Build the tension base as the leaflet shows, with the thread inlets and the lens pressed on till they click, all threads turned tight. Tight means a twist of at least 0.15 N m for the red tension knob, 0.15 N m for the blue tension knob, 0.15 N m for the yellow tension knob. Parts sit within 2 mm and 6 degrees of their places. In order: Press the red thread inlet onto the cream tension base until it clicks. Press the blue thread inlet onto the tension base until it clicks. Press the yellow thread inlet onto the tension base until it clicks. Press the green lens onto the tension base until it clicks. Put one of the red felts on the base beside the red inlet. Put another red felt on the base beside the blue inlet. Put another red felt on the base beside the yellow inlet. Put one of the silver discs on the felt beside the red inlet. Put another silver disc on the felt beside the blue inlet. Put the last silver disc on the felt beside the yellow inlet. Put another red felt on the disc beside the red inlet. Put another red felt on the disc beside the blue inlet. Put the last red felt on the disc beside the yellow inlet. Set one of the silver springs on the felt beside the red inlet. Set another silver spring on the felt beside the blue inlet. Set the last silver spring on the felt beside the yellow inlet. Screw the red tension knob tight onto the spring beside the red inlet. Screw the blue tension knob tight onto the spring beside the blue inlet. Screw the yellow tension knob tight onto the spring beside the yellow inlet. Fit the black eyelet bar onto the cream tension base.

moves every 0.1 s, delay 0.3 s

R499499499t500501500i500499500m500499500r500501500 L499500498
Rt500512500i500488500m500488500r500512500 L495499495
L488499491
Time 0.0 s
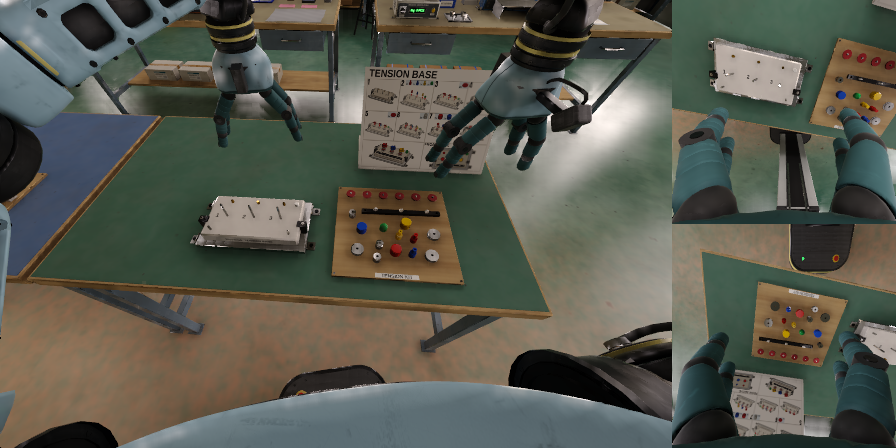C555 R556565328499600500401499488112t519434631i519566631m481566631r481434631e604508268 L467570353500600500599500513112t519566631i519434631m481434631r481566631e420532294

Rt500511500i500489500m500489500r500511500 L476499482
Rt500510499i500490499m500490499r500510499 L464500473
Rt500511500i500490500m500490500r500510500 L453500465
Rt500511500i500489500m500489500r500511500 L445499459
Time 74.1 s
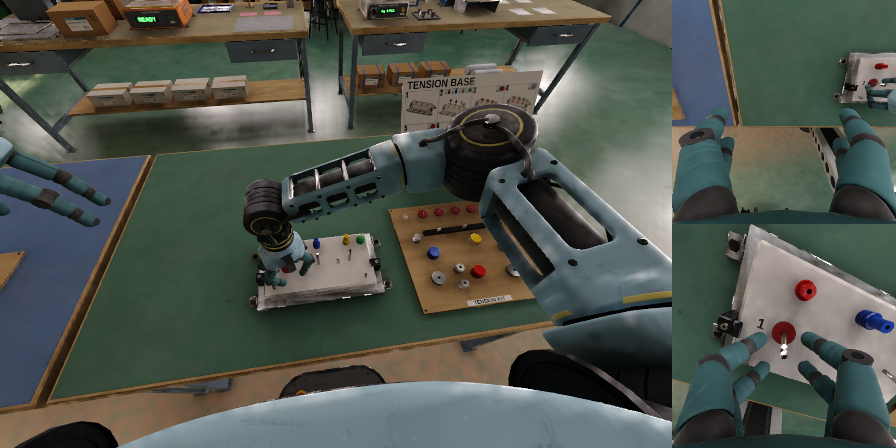C555 R474631312500600500586500551034t519475631i519525631m481524631r481476631e548553315 L401569305500600500599500513112t519566631i519434631m481434631r481566631e374547242

R539465522500499500500
R554485531500498500500
R562502536e556498496
R566513538499498499500
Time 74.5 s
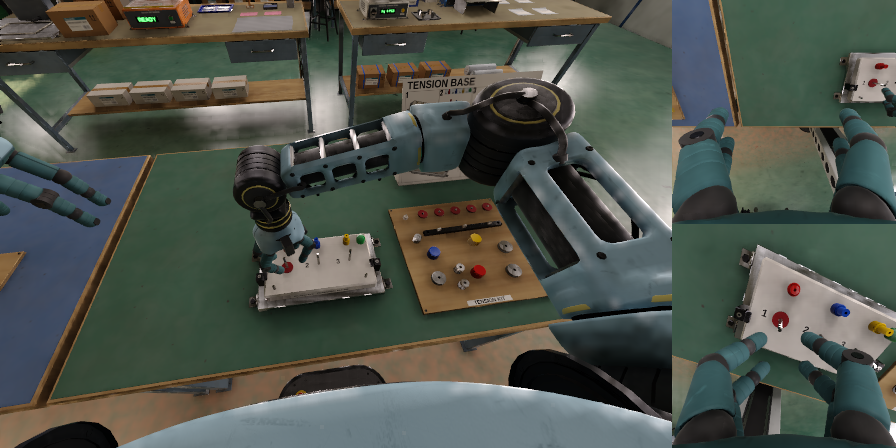C555 R477615314500600500586500551034t519475631i519525631m481525631r481476631e553546315 L401569305500600500599500513112t519566631i519434631m481434631r481566631e374547242

R566517539500498499500
R566519538500497499500
R566519538
R566519538500498499500
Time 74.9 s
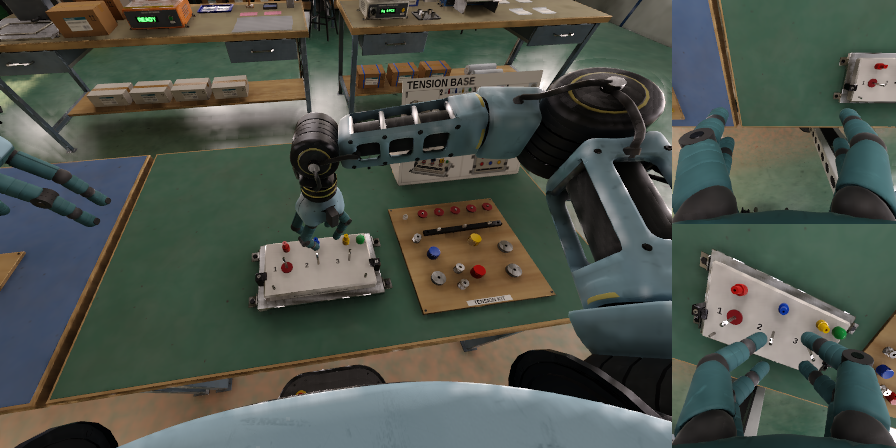C555 R496612326499600500585501553034t519475631i519525631m481525631r481475631e572544314 L401569305500600500599500513112t519566631i519434631m481434631r481566631e374547242

R566519538500498499500
R565520538501498499500
R565520538501498499500e523509487
R565521538501498500500e518507489
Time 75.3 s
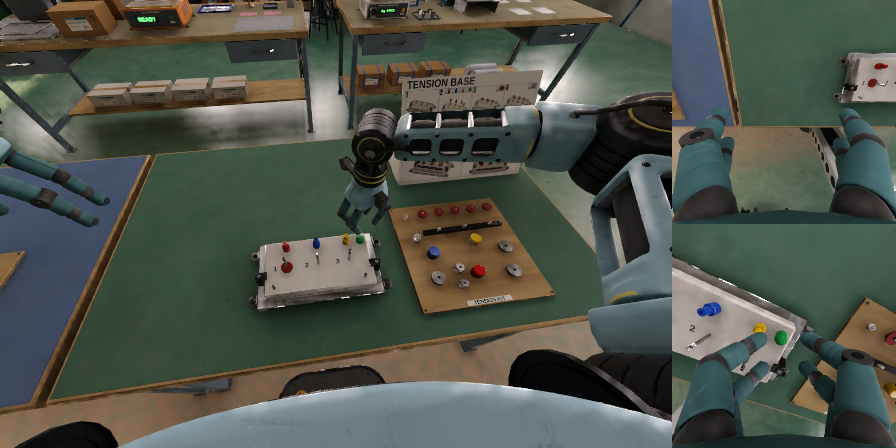C555 R519619340499600500583501555034t519475631i519525631m481525631r481475631e588548309 L401569305500600500599500513112t519566631i519434631m481434631r481566631e374547241

R562521537501498500500
R558523533
R547522527501498499500
R533520519
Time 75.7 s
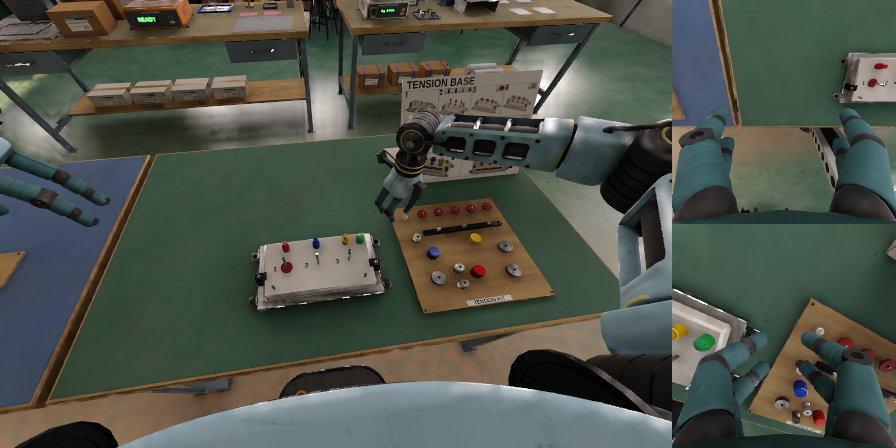C555 R542626353500600500582501557034t519475631i519525631m481525631r481475631e598551304 L401569305500600500599500513112t519566631i519434631m481434631r481566631e374547241

R519515511
R509509504
hold
hold
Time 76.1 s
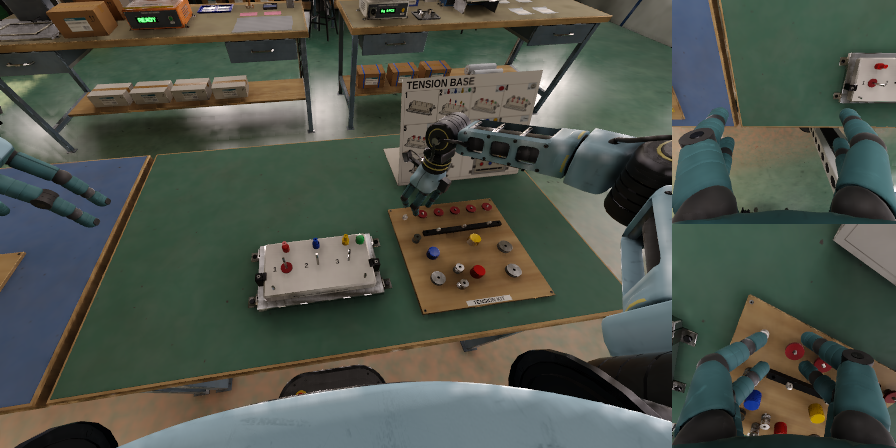C555 R559634364499600500581501559034t519475631i519525631m481525631r481475631e599555302 L401569305500600500599500513112t519566631i519434631m481434631r481566631e374547241

R500500499500500500500
hold
hold
hold
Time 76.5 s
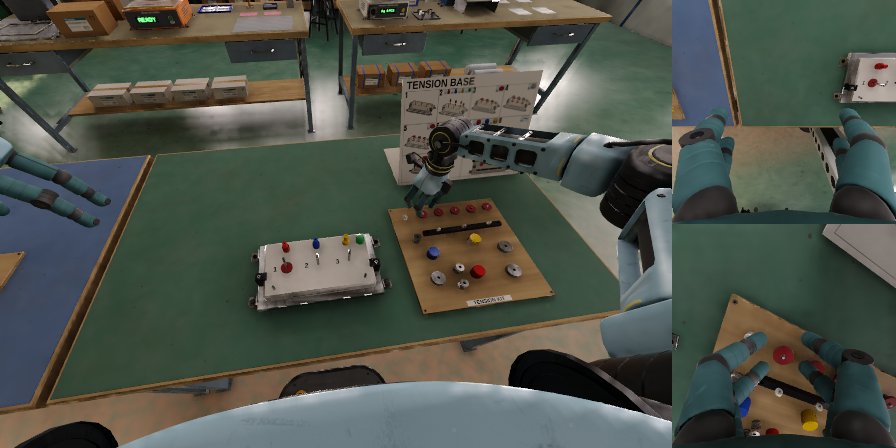C555 R562636365500600500580500559034t519475631i519525631m481525631r481475631e599556302 L401569305500600500599500513112t519566631i519434631m481434631r481566631e374547241

hold
R499499499
hold
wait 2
R500505499
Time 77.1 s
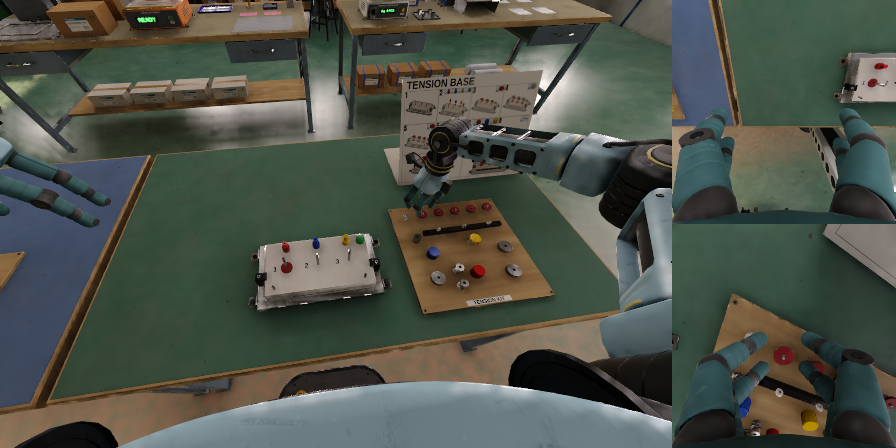C555 R561636365500600500580500559034t519475631i519525631m481525631r481475631e599556303 L401569305500600500599500513112t519566631i519434631m481434631r481566631e374547241

R499511499
R499515499
R500514499
R501509499
R501504499
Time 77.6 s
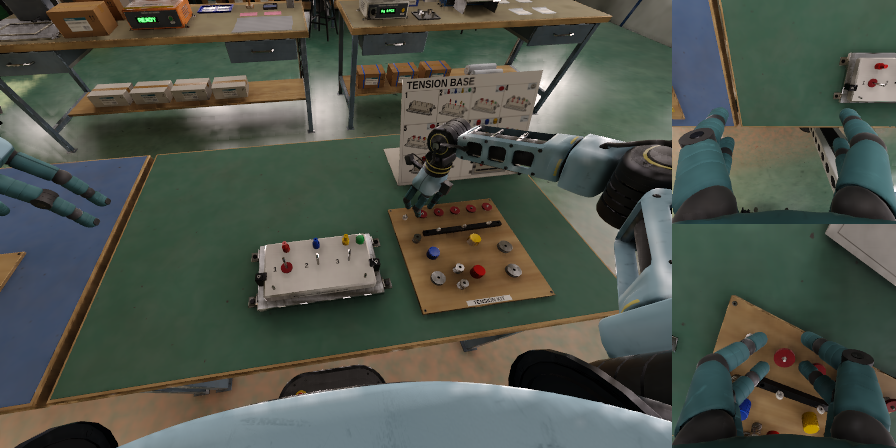C555 R561638365500600500580500559034t519475631i519525631m481525631r481475631e599557303 L401569305500600500599500513112t519566631i519434631m481434631r481566631e374547241

hold
hold
Rt500505500i500495500m500495500r500504500
hold
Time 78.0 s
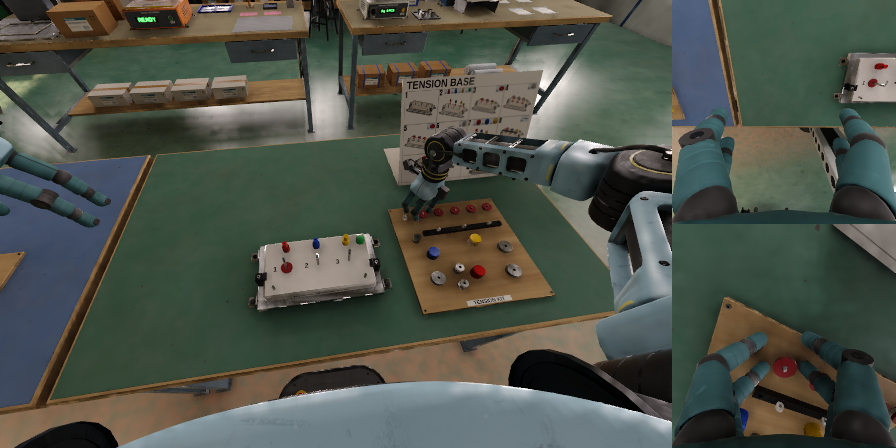C555 R561642365500600500580500559034t519475631i519525631m481525631r481475631e598559303 L401569305500600500599500513112t519566631i519434631m481434631r481566631e374547241

Rt500505500i500495500m500495500r500504500
Rt500503500i500496500m500496500r500504500
Rt500502499i500497499m500496499
Rt500505498i500492497m500492497r500507498
R500498499t500506498i500491497m500490496r500509497
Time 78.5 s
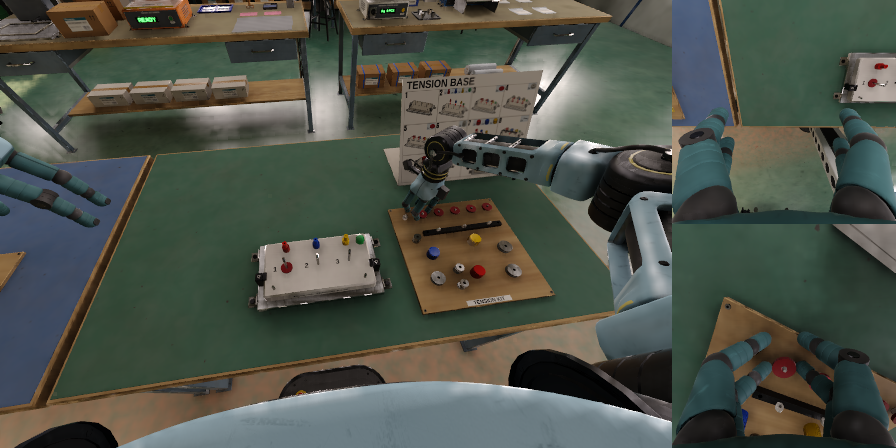C555 R561642365500600500580500559025t519480631i519521631m481521631r481478631e598559303 L401569305500600500599500513112t519566631i519434631m481434631r481566631e374547241

R500491499i500492497m500489496r500509497
R497481497500499500500i500495499m500490497
R485471490500496500500t500496502i500506503m500500501r500502501
R470466481500492500500i500507503
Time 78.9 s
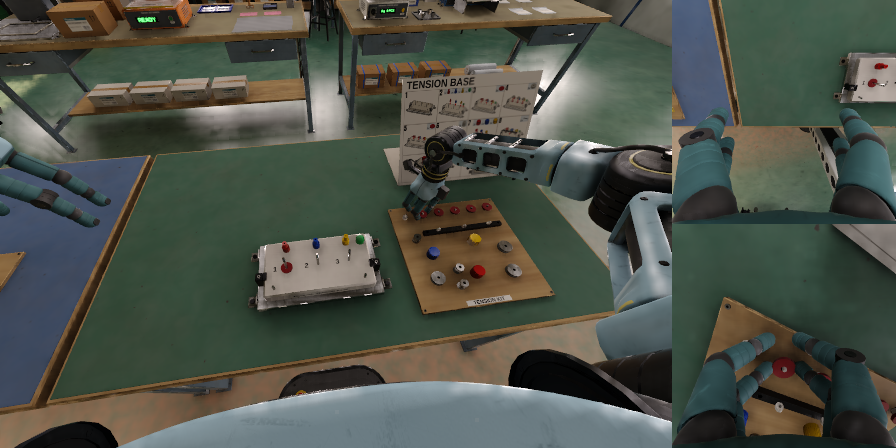C555 R561642365500600500580500559014t519485630i519515629m481519631r481480631e598559303 L401569305500600500599500513112t519566631i519434631m481434631r481566631e374547241

R455468472500488500500
R445472466500485500500m500498500r500503500
R439478462499484500500m500497499e484486510
R436481460499483500500r500503499e479489513
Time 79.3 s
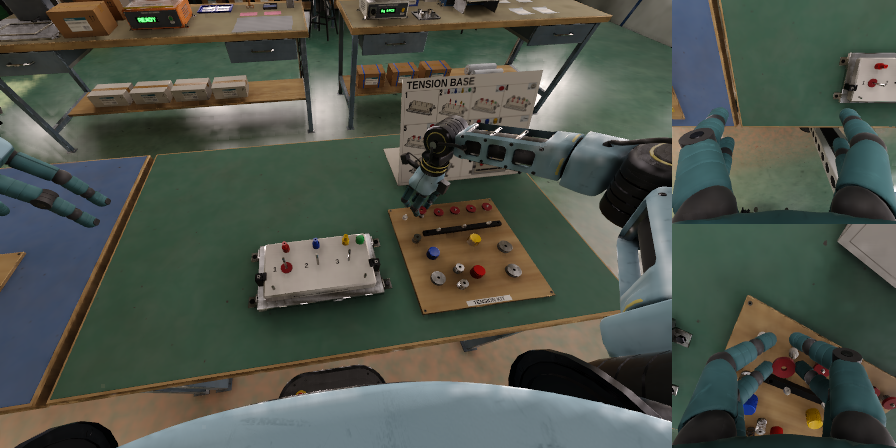C555 R556634362500600500578500563015t519484631i519515630m481520632r481480631e599555302 L401569305500600500599500513112t519566631i519434631m481434631r481566631e374547241

R435483459499483500500m500496499e474491515
R435483459500482501500m500496499r500504499e469491516
R435484459499482501500
R435485459499482501500m500495499r500504499
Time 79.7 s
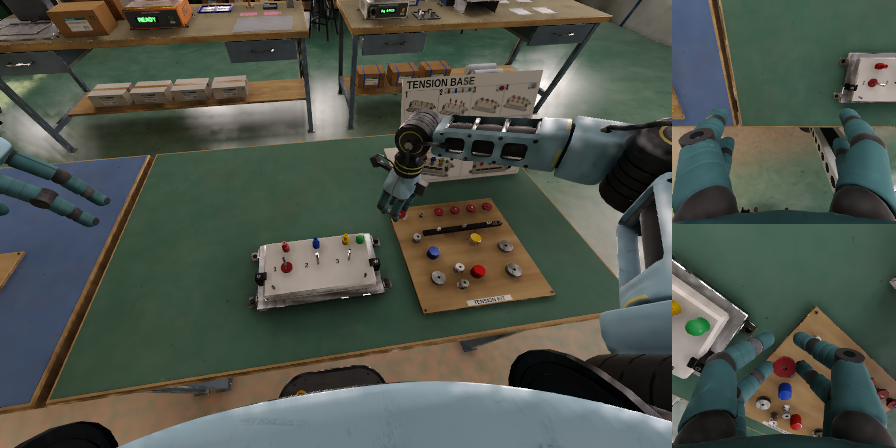C555 R536625350501600500565499576019t519482631i519517631m481520632r481481632e595550305 L401569305500600500599500513112t519566631i519434631m481434631r481566631e374547242

R435486459499483501500
R436488460500483501500m500495498r500505498
R440494462500484501500m500495498
R447501466500486501500m500494498
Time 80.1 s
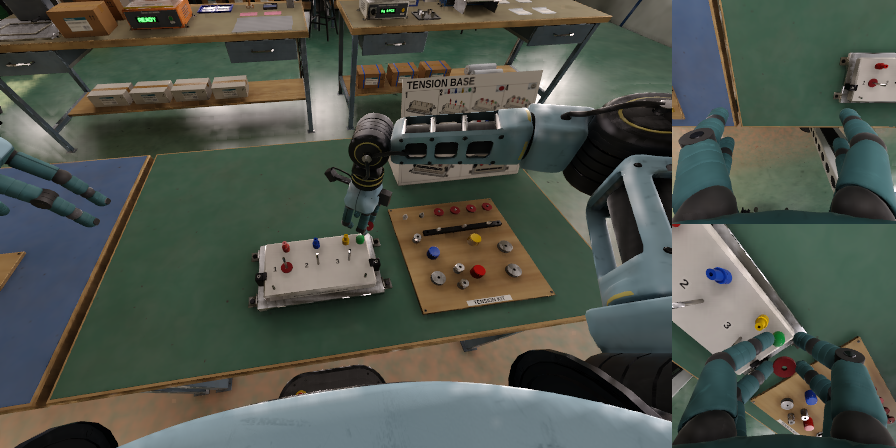C555 R513619336500600500547499588019t519482631i519518631m481520632r481481632e583548311 L401569305500600500599500513112t519566631i519434631m481434631r481566631e374547242

R463510476500490501500
R479515486500494501500
R492512494m500494498r500506498
Rm500493498
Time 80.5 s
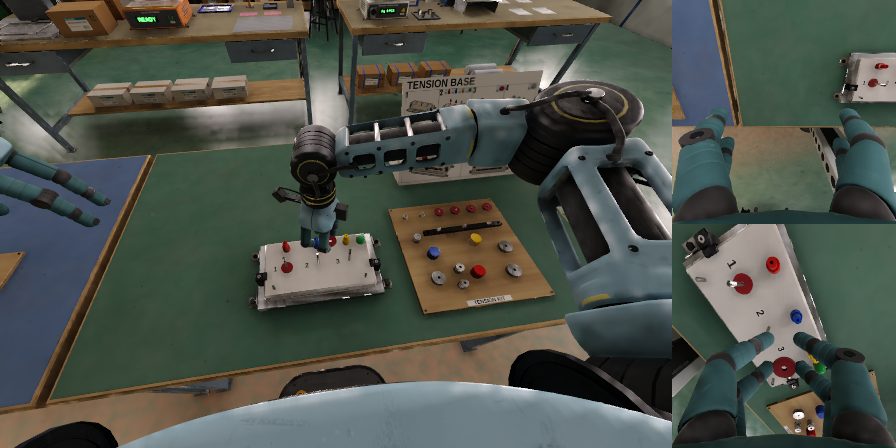C555 R491617323500600500529499596019t519482631i519518631m481519631r481481631e566547315 L401569305500600500599500513112t519566631i519434631m481434631r481566631e374547242

hold
hold
hold
hold
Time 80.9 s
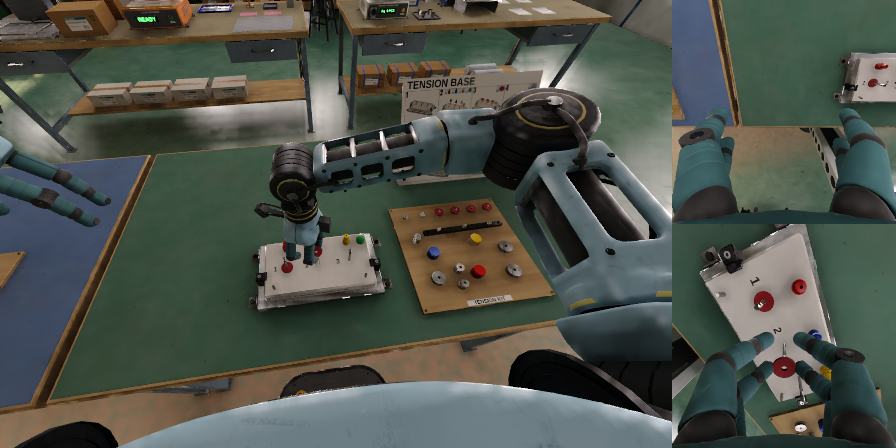C555 R486621320500600500524500597019t519482631i519518631m481519631r481481631e561549316 L401569305500600500599500513112t519566631i519434631m481434631r481566631e374547242

Rm500492498r500507498
R503500499
hold
Rm500492498
hold
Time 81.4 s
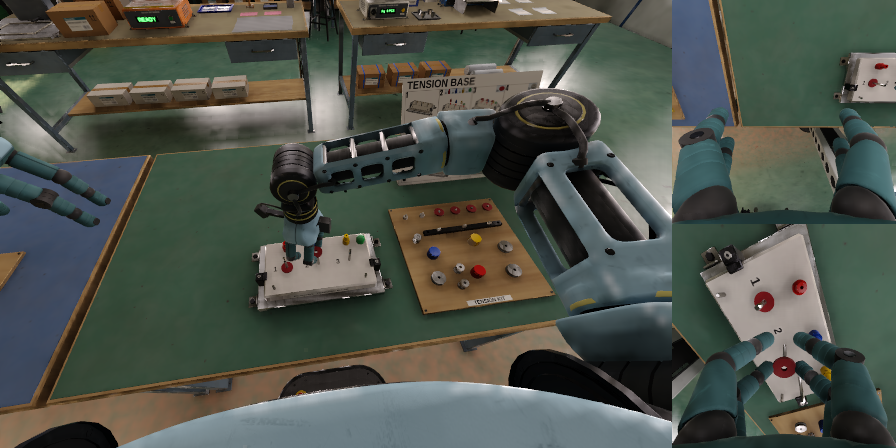C555 R486621320500600500524500597019t519482631i519518631m481519631r481481631e561549316 L401569305500600500599500513112t519566631i519434631m481434631r481566631e374547242

R501499500r500508498
Rm500491498
hold
Rm500491497
hold
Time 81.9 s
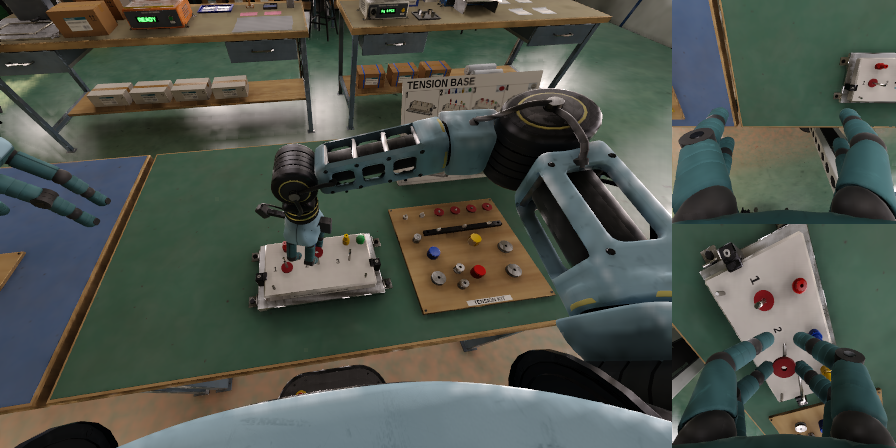C555 R486621320500600500524500597019t519482631i519518631m481519631r481481631e561549316 L401569305500600500599500513112t519566631i519434631m481434631r481566631e374547242

Rr500509497
hold
R501500499r500510497
R502501499
